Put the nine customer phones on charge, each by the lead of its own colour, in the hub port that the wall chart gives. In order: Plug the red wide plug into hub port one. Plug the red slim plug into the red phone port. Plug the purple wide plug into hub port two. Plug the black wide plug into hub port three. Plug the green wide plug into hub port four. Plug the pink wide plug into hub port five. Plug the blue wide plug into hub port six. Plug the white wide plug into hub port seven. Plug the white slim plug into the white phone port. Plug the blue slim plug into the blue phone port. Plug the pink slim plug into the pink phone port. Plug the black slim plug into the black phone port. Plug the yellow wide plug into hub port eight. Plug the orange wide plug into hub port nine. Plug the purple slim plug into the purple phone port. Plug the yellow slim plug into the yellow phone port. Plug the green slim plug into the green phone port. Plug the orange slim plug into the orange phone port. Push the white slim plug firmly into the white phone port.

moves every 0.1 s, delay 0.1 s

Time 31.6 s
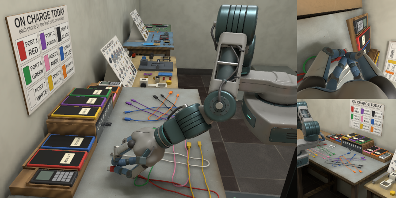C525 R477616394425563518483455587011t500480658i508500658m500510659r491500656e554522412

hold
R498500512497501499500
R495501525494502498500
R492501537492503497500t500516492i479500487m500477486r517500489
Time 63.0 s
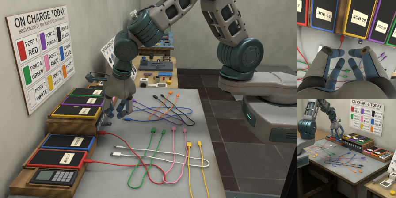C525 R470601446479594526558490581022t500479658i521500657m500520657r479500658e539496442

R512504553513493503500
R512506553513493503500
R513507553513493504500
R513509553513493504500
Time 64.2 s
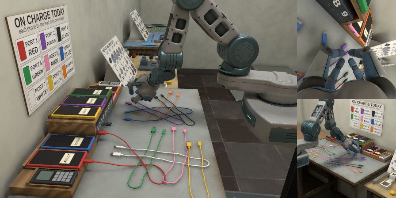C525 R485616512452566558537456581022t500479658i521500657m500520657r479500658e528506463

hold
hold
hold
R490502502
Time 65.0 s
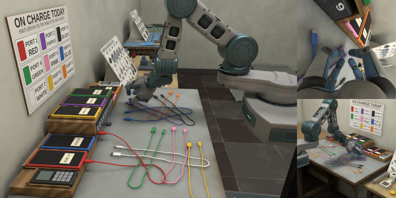C525 R480619518450563559538454581022t500479658i521500657m500520657r479500658e524512467

R495505501
R498506501
R499507500
R500507500
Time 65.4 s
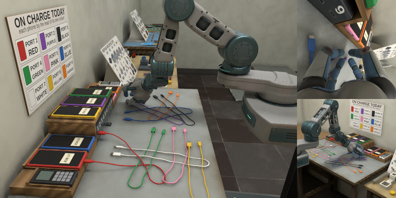C525 R477622518450563559538454581022t500479658i521500657m500520657r479500658e522514467

R500506500t500505500i495500500m500496500r505500500
R500504500
Rt500505500i495500500m500496500r505500500
R500502500t500506499i495500500m500495500r506500499
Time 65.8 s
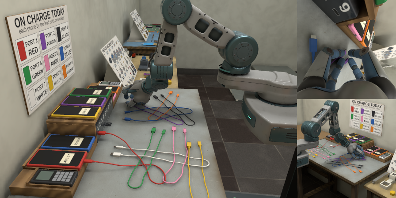C525 R477624518450563559538454581017t500482658i518500658m500518657r482500658e521517467

Rt500501499i495500500r507500499
Ri495500500m500495500r507500499
Ri495500500m500495500r508500499
Ri495500500m500495500r509500498
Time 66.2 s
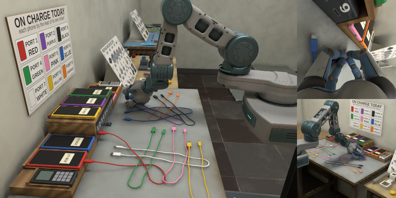C525 R477624518450563559538454580012t500482658i513500658m500513657r483500659e521517467

Ri494500500m500495500r510500498
R499500500i494500499m500494499r510500497
R499497500500500500500t500506497i490500494m500491495r512500494
R499492501t500516492i477500484m500477485r524500484
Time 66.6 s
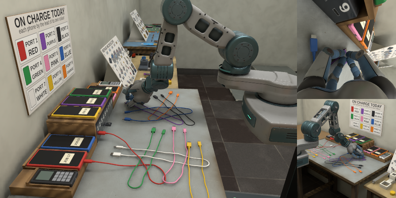C525 R477624518450563559538454581011t500481658i510500659m500511659r487500660e521517467

R500487500t500524486i467500474m500467475r534500474
R501483500t500519490i475500483m500475483r526500482
R500482500t500515493i483500489m500482489r517500489
R500488500
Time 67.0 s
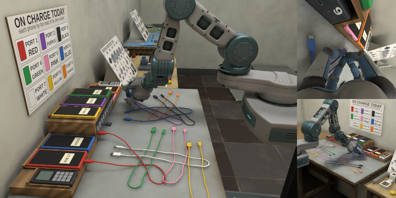C525 R477619518450563559538454580011t500480658i508500657m500510658r491500657e524512467

Rm500482489
hold
hold
R498500488498497501500e505500497
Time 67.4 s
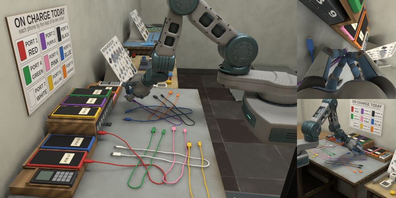C525 R477616518450563559538454580011t500480658i508500657m500510658r491500657e526509468

R497501474495494501500
R497501462493492501500
R495501455491490502500
R494501451490489502500
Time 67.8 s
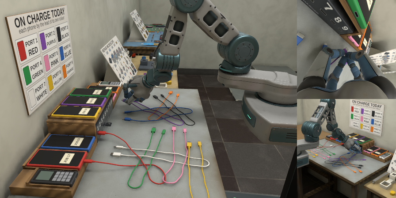C525 R475616506444566549531461587011t500480658i508500657m500510658r491500657e529507465

R495501451490489501500t500517491i480500487m500478486r520500487
R495501451490489500500t500516492i481500488m500480487r519500488
R494501450490488500500t500517491i480500487m500478486r520500487
R494501451490488500500t500520489i476500483m500475483r524500484
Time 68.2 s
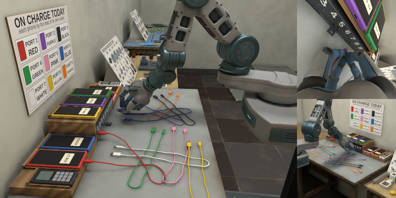C525 R473617484436571530516475595011t500480658i508500657m500510658r491500657e533503460

R494502451490488500500t500522487i473500480m500471480r527500481
R494502452490488500500t500525486i470500477m500468477r530500478
R494501456491488499500t500527484i467500474m500465473r532500475
R495500464492490499500t500528483i466500473m500464472r534500473
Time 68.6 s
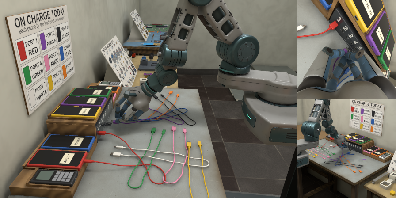C525 R470618462433574508499489599011t500480658i507500657m500510657r492500656e535501457

R496500472494492499500
R498500484
R499500495498498500500t500523487i473500480m500470479r527500481
R500500500t500518491i480500487m500478486r519500488
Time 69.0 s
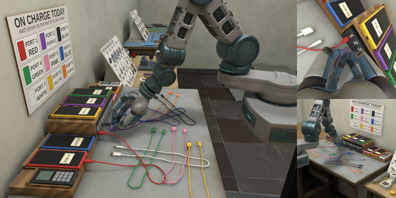C525 R469618452433575497490495599011t500480658i507500657m500510657r492500656e536501457

Rt500515493i484500490m500482489r515500491
hold
hold
R494501501499502497500
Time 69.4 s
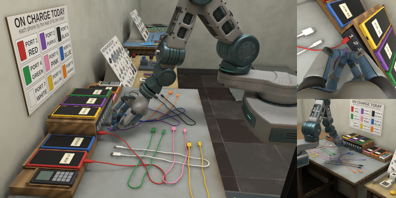C525 R469618452433574496490496599012t500480658i508500657m500511658r492500657e536501458

R488501502499504494500
R485500502499504493500t500516492i482500488m500479487r517500489
R486499501498504494500t500515493i484500490m500481489r516500491
R490499501498503496500
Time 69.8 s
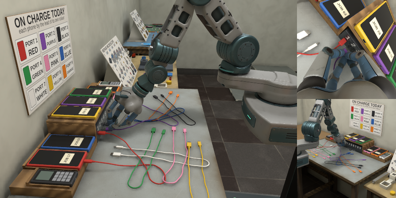C525 R464618453439579498494498600012t500480658i508500657m500511658r492500656e535502459

R493500501
R496500500r516500490
hold
R498499499
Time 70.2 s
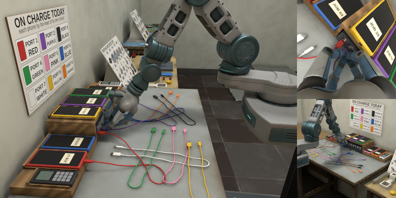C525 R462618453441581498496500600012t500480658i508500657m500511658r492500657e534502460

R497500500
Rt500516492i482500489m500479488r518500489
R496499500t500519490i478500485m500476484r521500486
R495499500t500521488i475500482m500472481r525500482
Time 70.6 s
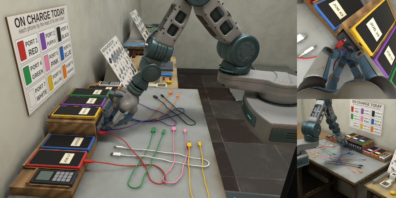C525 R462618453442581498496500600012t500480658i508500657m500511658r492500657e534502460

Rt500524487i472500479m500469478r528500480
Rt500526485i469500476m500466475r531500477
Rt500528483i466500473m500463471r533500473
hold
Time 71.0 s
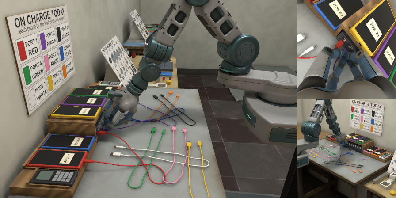C525 R462618453442581498496500600012t500480658i507500656m500511658r492500656e534502460

Ri467500473
hold
R498501500
R500500500
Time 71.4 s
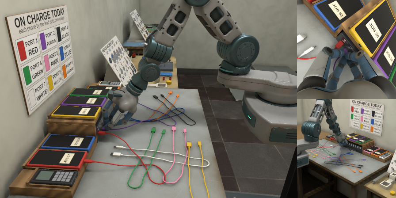C525 R461618453442581498496500600012t500480658i507500656m500511658r493500656e534502460

R502500500
R504500500
R504500500t500523487i474500481m500471479r525500482
R503500499t500517492i482500488m500478487r518500489
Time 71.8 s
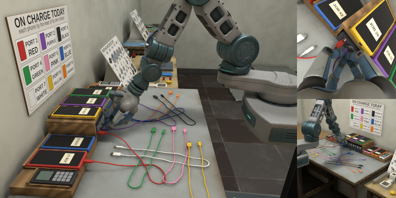C525 R462618453441581498496500600012t500480658i507500656m500511658r493500656e534502460

Rt500515493i485500491m500482489r515500491
R501500500m500481489
Ri484500490
hold
hold
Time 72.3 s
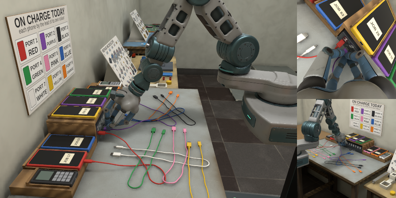C525 R463618453441581498496500600013t500480658i507500657m500511658r492500656e534502460

R499500500500501497500
R497500500500501492500
R496499500499501491500
R495499501t500516492i482500489m500479487r517500489
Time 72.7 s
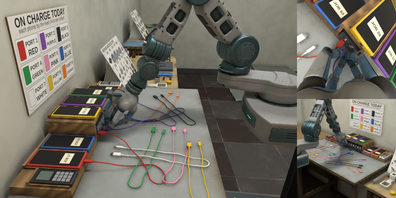C525 R462618453447585498497500600012t500480658i507500657m500511658r492500656e534502460

R496500501500501498500t500515493i484500490m500481489r515500491
R498500500
R497500500500500500500t500516492i482500489m500479487r517500489
hold
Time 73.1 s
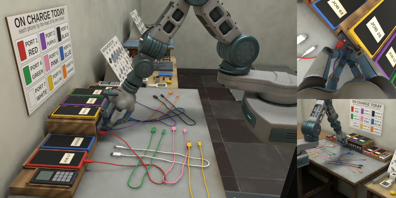C525 R461618453450587499498501600012t500480658i507500657m500511658r492500656e534502460

R496500501t500519490i479500485m500475484r521500486
Rt500521488i475500482m500472481r524500483
R495499500t500524487i472500479m500469478r527500480
R495499500t500526485i469500477m500466475r530500477
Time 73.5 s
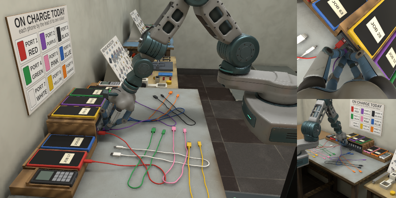C525 R461618453450587498498501600012t500480658i507500656m500511658r492500656e533502461

Rt500528483i467500473m500463471r533500474
hold
hold
R497500500
R499500500
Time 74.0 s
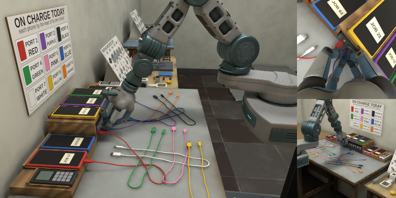C525 R461618453451587498497501600012t500480658i506500656m500511658r493500656e533502461

R501500500
R503499500
R503499500t500526484i470500476m500466474r530500477
R503500500t500521489i477500484m500473482r522500484
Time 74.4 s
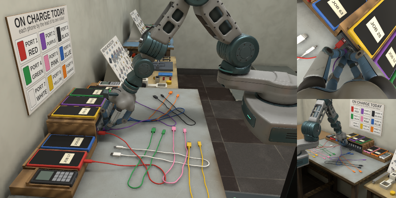C525 R461618453450587498498501600012t500480658i506500656m500511658r493500656e534502461

Rt500515493i485500491m500481489r514500491
hold
Rr515500491
Ri484500490
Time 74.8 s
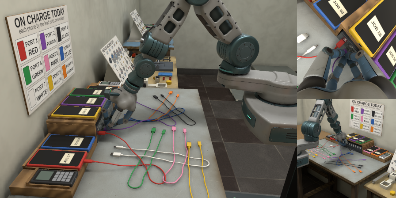C525 R462618453450586498498501600013t500480658i507500657m500511658r492500656e534501461

hold
R500500500500500501500
R501500501501498506500
R503500501501497510500
R501500501500498508500
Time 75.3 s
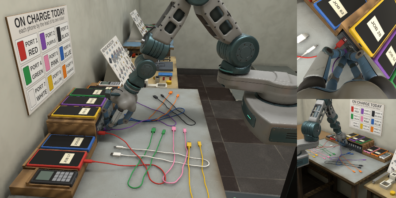C525 R462618453447585498497500600013t500480658i507500657m500511658r492500656e534502460

R498500501500499504500
R497501501
R498500500
R498499500
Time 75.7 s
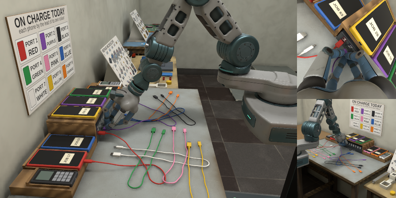C525 R462618454440580497495499600013t500480658i507500657m500511658r492500656e534502461

hold
R498500500
R497500500
Rt500516492i482500489m500479487r517500489
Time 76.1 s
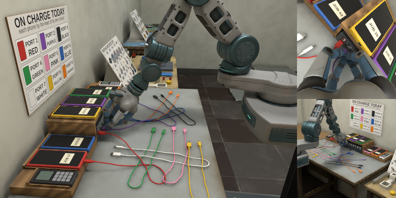C525 R461618454441580497495499600013t500480658i507500657m500511658r492500656e534502461

Rt500519490i479500486m500475484r521500486
R497500501t500521489i476500483m500472481r524500484
Rt500524487i472500480m500469478r527500481
Rt500526485i470500476m500466474r530500477
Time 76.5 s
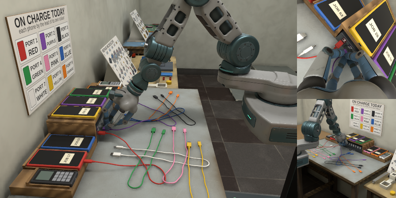C525 R461618453441581497494499600012t500480658i507500656m500511658r492500656e534502461

Rt500528483i467500473m500463471r533500474
hold
R496499501
R495499501
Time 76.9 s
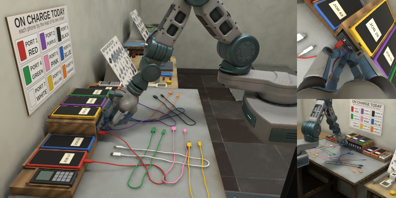C525 R461618453441581497494499600012t500480658i506500656m500511658r492500656e534502461

R494499501
R493500501
R492499501
R493499502
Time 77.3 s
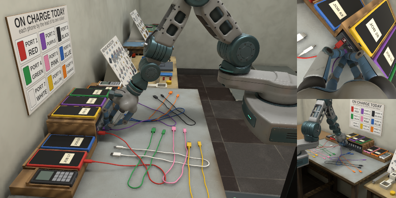C525 R461618453441581497494500600012t500480658i506500656m500511658r493500656e533502461

hold
hold
hold
hold
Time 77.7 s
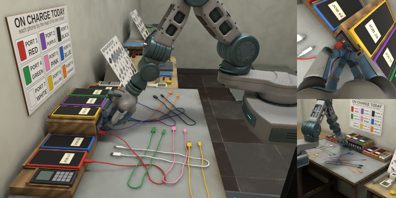C525 R460618453441581497494500600012t500480658i506500656m500511658r493500656e533503461

hold
hold
hold
R498500501
R499500501501501501500
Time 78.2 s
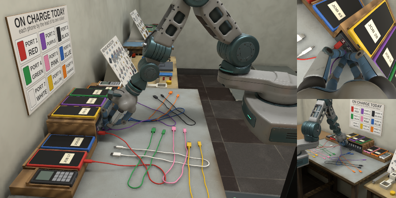C525 R460618453441581497494500600012t500480658i506500656m500511658r493500656e533503461

R499499500505501500500
R498498498508500500500
R497499498506500500500
R496499500
